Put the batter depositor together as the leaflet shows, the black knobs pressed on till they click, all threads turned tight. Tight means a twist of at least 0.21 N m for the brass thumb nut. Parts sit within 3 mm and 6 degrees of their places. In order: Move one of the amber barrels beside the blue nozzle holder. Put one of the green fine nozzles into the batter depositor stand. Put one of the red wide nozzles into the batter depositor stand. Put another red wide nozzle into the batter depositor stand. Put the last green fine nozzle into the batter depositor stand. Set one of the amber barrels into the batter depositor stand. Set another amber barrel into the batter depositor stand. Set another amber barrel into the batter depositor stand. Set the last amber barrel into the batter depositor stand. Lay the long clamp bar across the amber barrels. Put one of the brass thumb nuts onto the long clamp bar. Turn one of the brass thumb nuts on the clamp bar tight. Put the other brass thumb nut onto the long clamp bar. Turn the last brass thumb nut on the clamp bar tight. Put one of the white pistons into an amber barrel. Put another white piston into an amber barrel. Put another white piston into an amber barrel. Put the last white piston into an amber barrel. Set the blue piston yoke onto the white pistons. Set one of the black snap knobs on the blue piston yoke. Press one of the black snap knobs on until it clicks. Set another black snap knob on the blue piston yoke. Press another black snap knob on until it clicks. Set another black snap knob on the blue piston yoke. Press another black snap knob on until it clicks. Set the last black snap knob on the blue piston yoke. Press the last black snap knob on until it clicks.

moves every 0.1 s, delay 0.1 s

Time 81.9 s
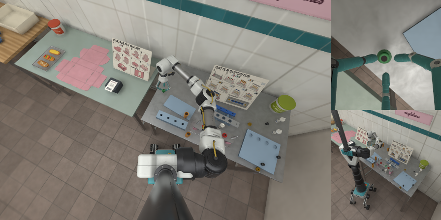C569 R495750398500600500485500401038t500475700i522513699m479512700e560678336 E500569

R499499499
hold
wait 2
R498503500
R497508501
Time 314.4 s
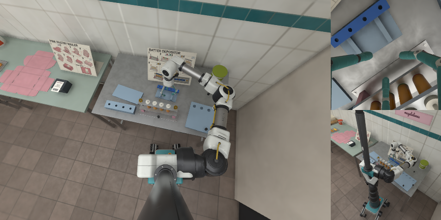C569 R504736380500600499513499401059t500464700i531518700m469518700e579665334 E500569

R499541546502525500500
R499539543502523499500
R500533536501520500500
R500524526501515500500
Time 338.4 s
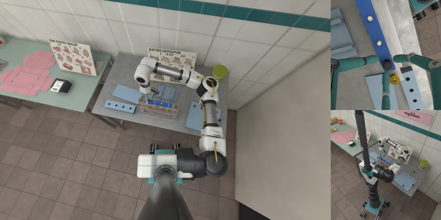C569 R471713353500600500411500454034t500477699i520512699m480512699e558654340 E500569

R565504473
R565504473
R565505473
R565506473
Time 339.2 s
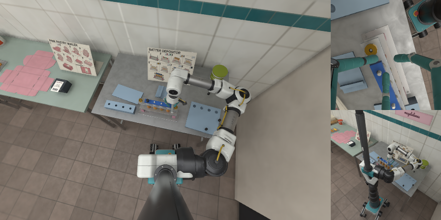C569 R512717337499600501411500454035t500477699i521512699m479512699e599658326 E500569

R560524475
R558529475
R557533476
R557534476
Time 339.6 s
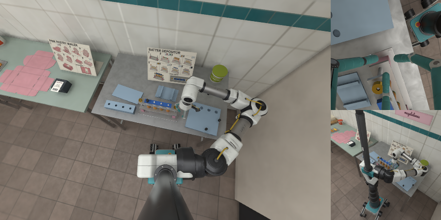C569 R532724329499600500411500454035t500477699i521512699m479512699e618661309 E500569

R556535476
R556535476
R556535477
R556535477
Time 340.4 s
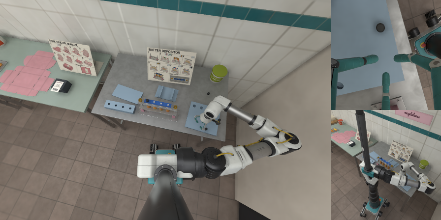C569 R569748315500600500411500454035t500477699i521512699m479512699e640659265 E500569

R533519486
R520512491
R510506495
hold
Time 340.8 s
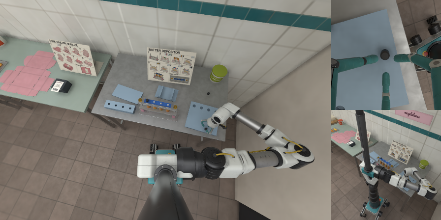C569 R581756310500600500411500454035t500477699i521512699m479512699e642655253 E500569

R500500499
hold
hold
R498503499
R498508500
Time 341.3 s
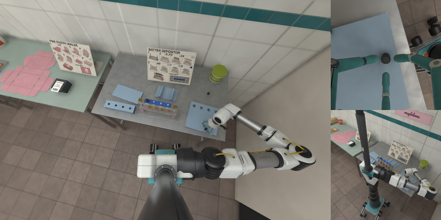C569 R582757310500600500411500454035t500477699i521512699m479512699e642654251 E500569

R498515500
R498519500
R498518499
R498514499
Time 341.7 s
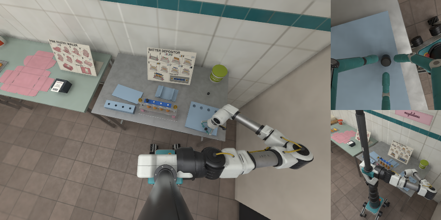C569 R582762310500600500411500454035t500477699i521512699m479512699e642656253 E500569

R499508498
R499504499
hold
Rt500502500i498498500m502499500
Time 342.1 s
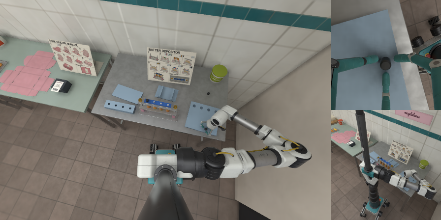C569 R582765310500600500411500454035t500477699i521512699m479512699e642657255 E500569

Rt500504500i496497500m504498500
Rm504498500
Rt500504500i496498500m504498500
Rt500504500i496498500m504497500
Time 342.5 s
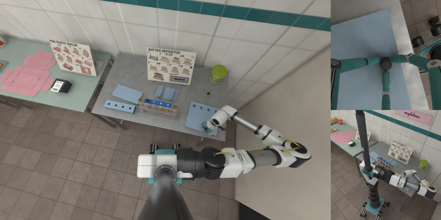C569 R582765310500600500411500454027t500481699i517510699m483510699e642657255 E500569

Rt500504500i496498500
Rt500502500i496498499m503498499
Rt500508497i489494496m510494496
Rt500512496i484490494m515491494
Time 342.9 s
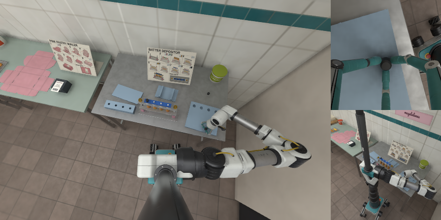C569 R582765310500600500411500454020t500484699i514508699m486508699e642657255 E500569

Ri485491494
Rt500510497
Rm514493495
hold
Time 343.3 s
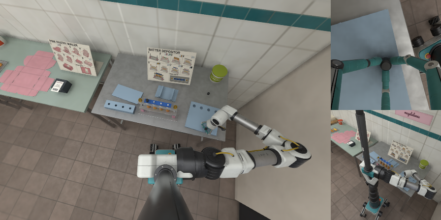C569 R582765310500600500411500454017t500485699i513508699m487507699e642657255 E500569

Ri486490494
hold
R498495499
R498490499
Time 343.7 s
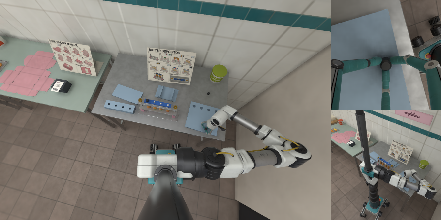C569 R582765310500600500411500454017t500485699i513508699m488507699e642657255 E500569

R491481502
R481471507
R468464512
R456461517e495509536
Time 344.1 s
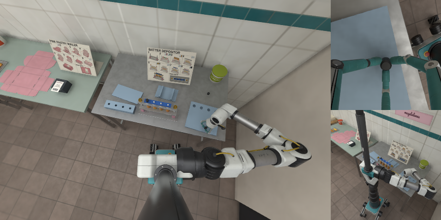C569 R578759311500600500411500454017t500485699i513508699m488507699e641657255 E500569

R449460520e490511549
R445459522e486511557
R445459522e481508561
R444459522
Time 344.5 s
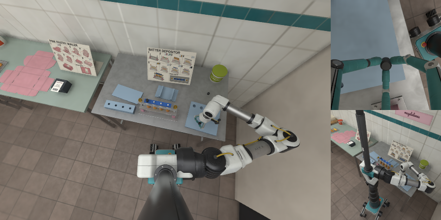C569 R563746318500600500411500454017t500485699i513508699m488507699e638660270 E500569

R444460522
R444460523
R444460522
R444459522
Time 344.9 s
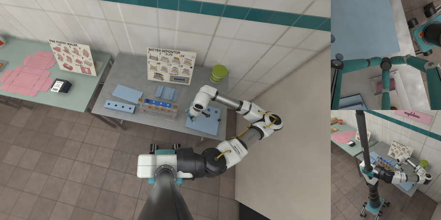C569 R545733325500600500411500454017t500485699i513508699m488507699e629663293 E500569

R443461522
R442464523e454489552
R440470524e450488549
R438475525
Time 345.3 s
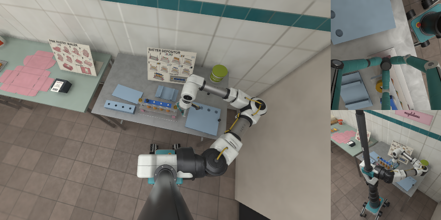C569 R527721333500600500411500454017t500485699i513508699m488507699e614661312 E500569

R436481525
R434487526
R436494525i486490494m512493496
R440500523500500501500
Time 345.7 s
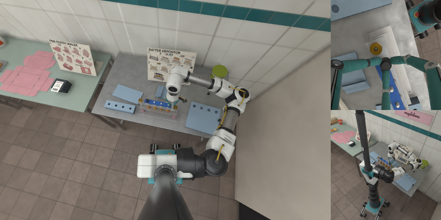C569 R507715342501600499411500454017t500485699i513507699m488507699e595658328 E500569

R450504519t500512496i484489493m515491494
R463504514499500500500t500510497i486490494m513493495
R477503509
R488501504m512493495
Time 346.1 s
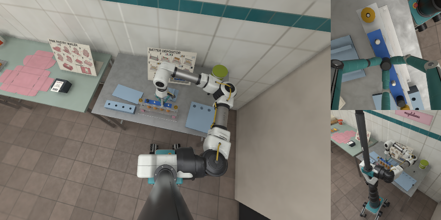C569 R493717348501600498411500454017t500485699i513507699m488507699e580658335 E500569

hold
R498500499501500501500
hold
hold
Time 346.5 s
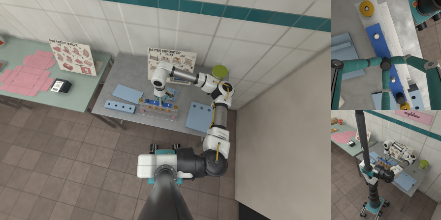C569 R491717349500600498411499454017t500485699i513507699m488507699e577658336 E500569

hold
R499501499
R498504499
R498506499
R498507499
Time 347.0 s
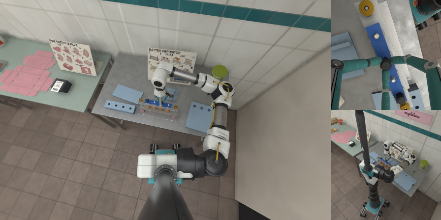C569 R491718349500600499411499454017t500485699i513507699m488507699e577658336 E500569

R499506499
R499507499
R499506499t500509497i488491495m510494496
R499505499t500504499i495496498m504497499
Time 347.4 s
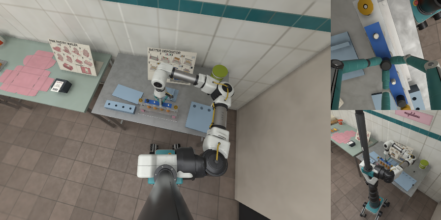C569 R490720349500600499411499454017t500485699i513507699m488507699e577660336 E500569

Rt500499500i501500500m499500500
Rt500499500i501501500m499501500
Rt500498500i501501500m499501500
Rt500498500i502501500m498501500
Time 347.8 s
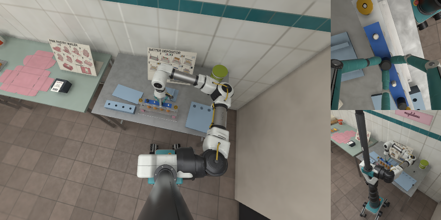C569 R490722349500600499411499454020t500483699i515508699m486508699e577661336 E500569

hold
Ri502501500m498501500
Rt500499500m498501500
R499497499i501501500m498501500
R499495499t500499500
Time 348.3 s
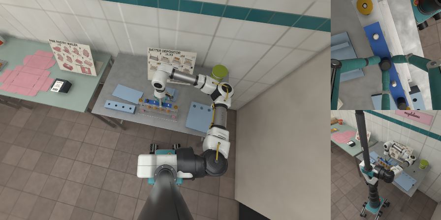C569 R490722349500600499411499454026t500481699i517510699m484509699e577661336 E500569

R499492499m499501500
R499491498
R498491498
R498492498501500500500
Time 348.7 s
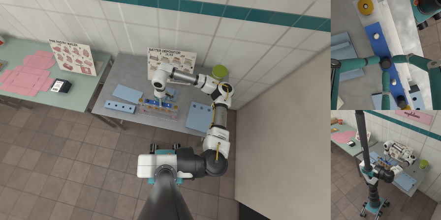C569 R490720349500600499411499454028t500480699i518510699m482510699e577660336 E500569

R498492498
R499492498502500500500
hold
R499496499
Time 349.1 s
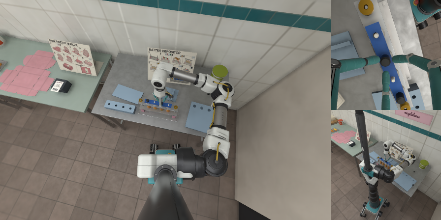C569 R490717349500600500411500454028t500480699i518510699m482510699e577658336 E500569

hold
hold
hold
Rt500501500i498499500m502499500
R499500499499500499500t500503500i496498500m504498500
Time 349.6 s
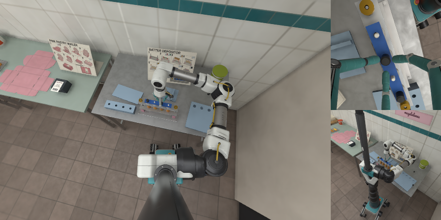C569 R490717349500600500411500454028t500480699i517510699m482510699e577658336 E500569

Ri496498500
Rt500503500i496498500m503498500
Rt500503500i496497500m503498500
R499500499t500503500i496497500m503498500
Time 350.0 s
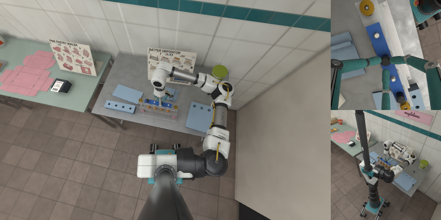C569 R490717349500600499411500454019t500484699i513508699m486508699e576658336 E500569

R499503499t500503500i496497500m503498500
R498507499t500503500i496498500m503498500
R498509499t500503500i496498500m503498500
R499509499t500503500i499500500m504498500
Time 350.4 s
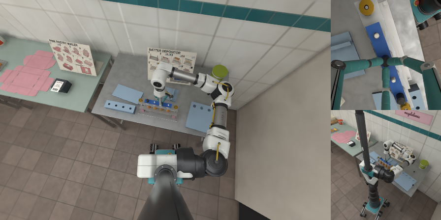C569 R490718349500600499411500454009t500488699i508504699m490505699e576658336 E500569

Rt500503500i500501500
R499506500t500504500m500501500
R499499500500500500500t500504499i493497498m506496498
R499493499t500505498i491495498m508495497
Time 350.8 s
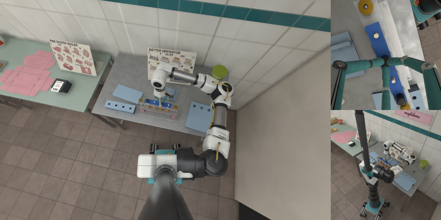C569 R490719350500600500411500454008t500490699i508505699m491506699e576659337 E500569

R499492499i491495497
R499493499
Rt500504499i492496497m507496497
Rt500498502i501501502m499501502
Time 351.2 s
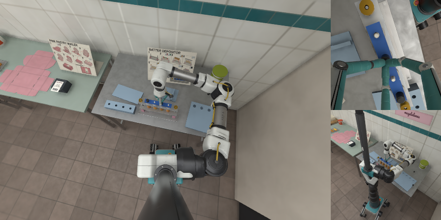C569 R490717349500600500411500454000t500493698i504502698m495502698e576658336 E500569

Rt500501502i498500502m502500502
Rt500503501i497499501
Rt500501500i502501500m499501500
R500495499t500494500i507504499m494504499
R502489500t500488500i511507499m489506499
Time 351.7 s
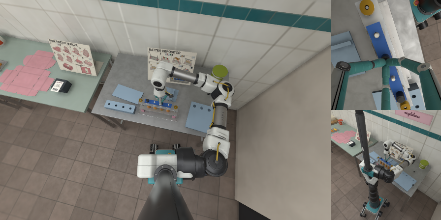C569 R490717349500600500411500454001t500493700i505503701m494503700e576658336 E500569

R514489505t500485500i513508500m487508500
R529493511501500500500
R545502517
R555510521
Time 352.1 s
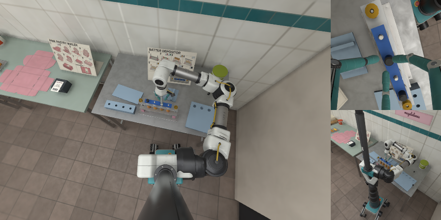C569 R494714351500600500411500454032t500477700i519511700m481511700e580656335 E500569

R560518524
R561522525500500500500
R561526524
R561527524
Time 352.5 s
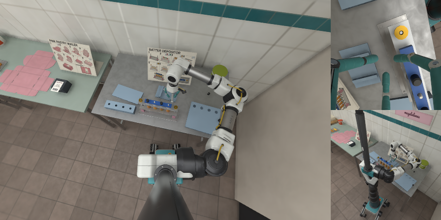C569 R512719359500600500411500454035t500476700i520512700m480512700e595659328 E500569

R560528524
R560528524
R560528524
R560528524
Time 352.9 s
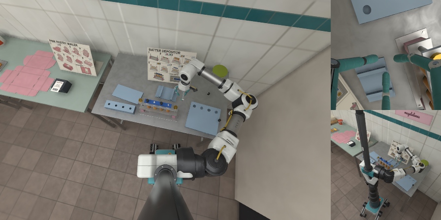C569 R532728367499600500411499454035t500476700i520512700m480512700e607662319 E500569

R560528524
R560528523
R560528524
R560528524
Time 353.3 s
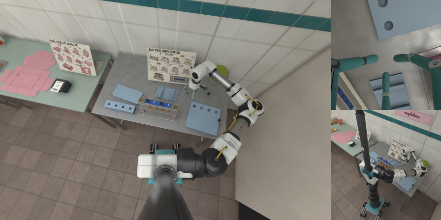C569 R552738375499600500411499454035t500476700i520512700m480512700e614665312 E500569

R560528524
R560528524e508505490
R560528523e505505493
R560528524
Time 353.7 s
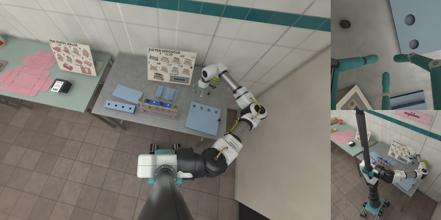C569 R572747383499600499411499454035t500476700i520512700m480512700e618668307 E500569

R558526523
R554525521
R543519517
R531513512
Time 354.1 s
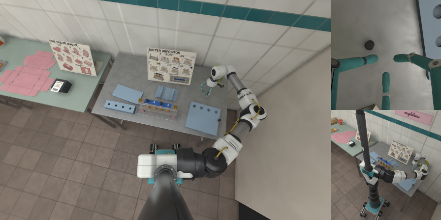C569 R591757391499600499411499454035t500476700i520512700m480512700e618670307 E500569

R518507507
hold
hold
hold
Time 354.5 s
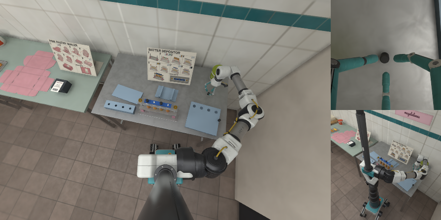C569 R599761394499600500411499454035t500476700i520512700m480512700e616671308 E500569

hold
R498503499
R498508500
R498515500
R498518500
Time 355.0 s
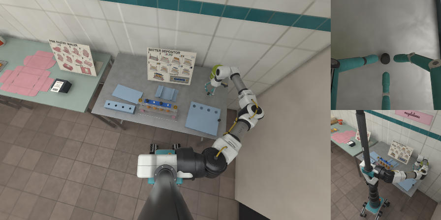C569 R599762395500600500411500454035t500476700i520512700m480512700e616672308 E500569

R498517499
R499514499
R499508499
hold
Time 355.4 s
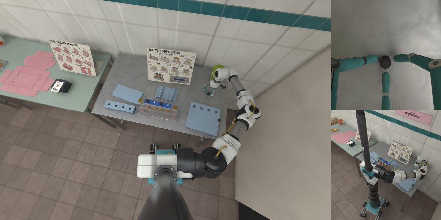C569 R599768395500600500411500454035t500476700i520512700m480512700e614674308 E500569

hold
Rt500504500i497498500m503498500
Rt500506500i495497500m505497500
Rt500506500i495497500m505497500
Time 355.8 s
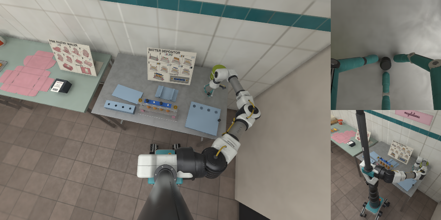C569 R599769395500600500411500454033t500477700i520512700m480512700e614675309 E500569

Rt500505500i495497500m505497500
Rt500504498i495497498m505497498
Rt500510496i487493495m512493495
Rt500515495i482489493m517490493
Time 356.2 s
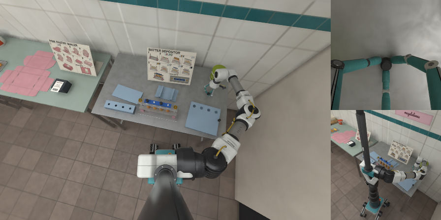C569 R599769395500600500411500454020t500484700i514508700m486508700e614675309 E500569

Rt500515495i481488492m518489493
Rt500515495i481488492m519489492
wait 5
R499498498
hold
hold
hold
R498492499
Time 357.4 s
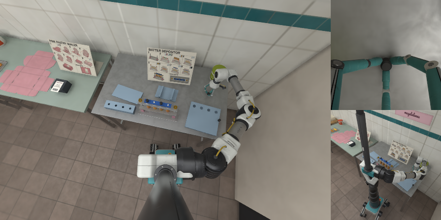C569 R599769395500600500411500454017t500486698i513508699m487508699e614675308 E500569

R495485498
R483475494500500499500
R469469488
R453467483
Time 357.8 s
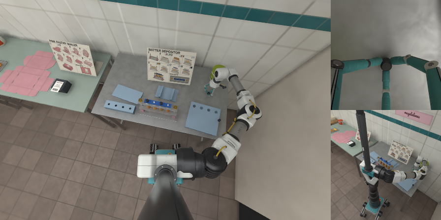C569 R598765394500600500411500454017t500486698i513508699m487508699e615673308 E500569

R444466480
R438467478
R436467477t500515495i480487491m520488492
R436467477t500516495i479486491
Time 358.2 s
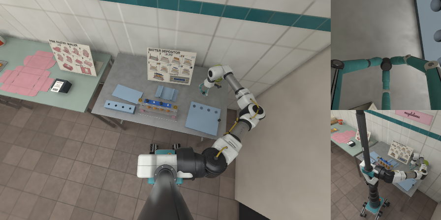C569 R582755389501600501411501454017t500486698i513508699m487508699e617670307 E500569

R436468476i478486490m521487491
R436468476e489490514
R436468477
R436468477
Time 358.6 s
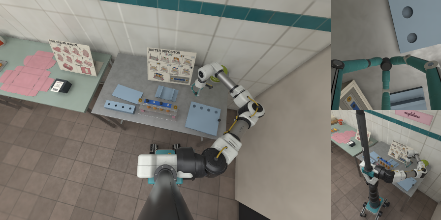C569 R561745382501600501411501454016t500486699i513508699m488507699e614667311 E500569

R436467477
R436468476
R436467476
R436468477
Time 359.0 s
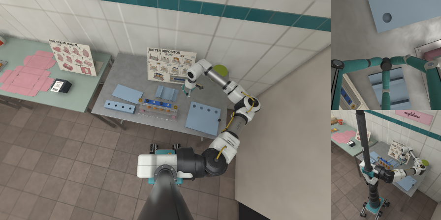C569 R541735375501600501411501454016t500486699i513508699m488507699e608664317 E500569

R436467477
R436468476
R435468476
R436468477
